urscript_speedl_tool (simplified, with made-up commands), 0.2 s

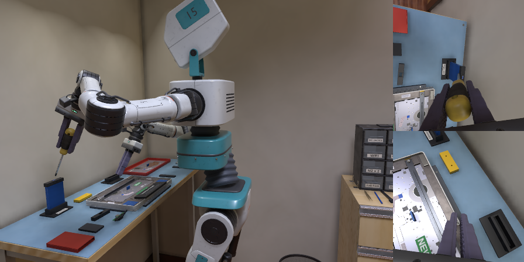R -380 377 1314, -41 86 -30, -60 0 80, 7. L -467 182 976, -46 87 20, -88 -48 5, 33. Base. Camera 449, 0 14 99, 100 2 0

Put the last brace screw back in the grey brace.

right: speedl(in_tool([-0.198, 0.047, -0.111, 0.00, 0.00, 0.00]), a=5)
right: rq_move(255)
left: speedl(in_tool([0.000, 0.000, 0.000, 0.00, 0.00, 0.00]), a=5)
left: rq_move(209)
set_base([0.000, 0.000, 0.00])
